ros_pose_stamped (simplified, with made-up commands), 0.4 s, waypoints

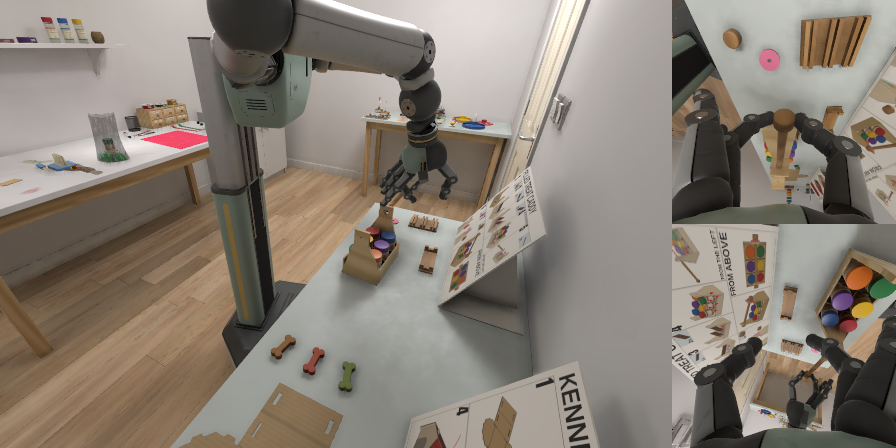R 523 -280 261, 24 24 -94, -97 2 -24, 51, tips 0 -35 145, 23 102 129, 0 33 147, -23 103 129. L 493 17 145, -11 -28 -95, 94 -35 0, 18, tips 0 19 144, 23 -84 143, 0 -17 145, -23 -77 145. Base. Camera 421 -958 566, -15 85 -51, 98 18 2
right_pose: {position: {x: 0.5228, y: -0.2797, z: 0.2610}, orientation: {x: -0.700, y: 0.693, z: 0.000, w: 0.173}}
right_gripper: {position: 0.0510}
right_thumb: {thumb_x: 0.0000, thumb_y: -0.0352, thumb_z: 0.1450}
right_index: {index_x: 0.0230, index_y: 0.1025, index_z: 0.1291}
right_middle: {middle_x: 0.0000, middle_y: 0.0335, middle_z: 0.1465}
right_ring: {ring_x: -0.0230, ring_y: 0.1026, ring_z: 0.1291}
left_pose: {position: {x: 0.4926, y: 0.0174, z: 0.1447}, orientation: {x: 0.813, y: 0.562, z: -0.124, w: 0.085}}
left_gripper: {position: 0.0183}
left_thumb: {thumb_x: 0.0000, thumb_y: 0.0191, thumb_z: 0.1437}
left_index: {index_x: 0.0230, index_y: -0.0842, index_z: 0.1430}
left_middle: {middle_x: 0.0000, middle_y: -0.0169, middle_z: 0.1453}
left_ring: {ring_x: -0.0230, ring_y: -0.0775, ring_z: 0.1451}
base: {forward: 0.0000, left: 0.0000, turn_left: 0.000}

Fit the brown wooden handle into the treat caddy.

right_pose: {position: {x: 0.5227, y: -0.2802, z: 0.2609}, orientation: {x: -0.700, y: 0.693, z: -0.001, w: 0.173}}
right_gripper: {position: 0.0521}
right_thumb: {thumb_x: 0.0000, thumb_y: -0.0356, thumb_z: 0.1451}
right_index: {index_x: 0.0230, index_y: 0.1032, index_z: 0.1283}
right_middle: {middle_x: 0.0000, middle_y: 0.0338, middle_z: 0.1466}
right_ring: {ring_x: -0.0230, ring_y: 0.1029, ring_z: 0.1288}
left_pose: {position: {x: 0.4697, y: -0.0465, z: 0.1445}, orientation: {x: 0.813, y: 0.562, z: -0.125, w: 0.086}}
left_gripper: {position: 0.0037}
left_thumb: {thumb_x: 0.0000, thumb_y: -0.0103, thumb_z: 0.1282}
left_index: {index_x: 0.0230, index_y: -0.0886, index_z: 0.1400}
left_middle: {middle_x: 0.0000, middle_y: 0.0242, middle_z: 0.1203}
left_ring: {ring_x: -0.0230, ring_y: -0.0771, ring_z: 0.1453}
base: {forward: 0.0001, left: 0.0001, turn_left: 0.000}
